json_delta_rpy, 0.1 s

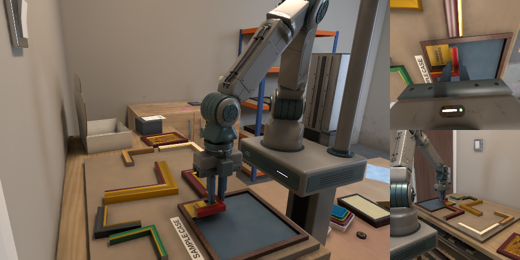R 476 226 64, -1 -1 -100, -100 0 1, 17. Base. Camera 758 713 404, -39 -87 -28, -91 41 2

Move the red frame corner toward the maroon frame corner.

{"arm": {"position": {"x": -0.7, "y": -0.1, "z": -3.0}, "grip": 0.00}}
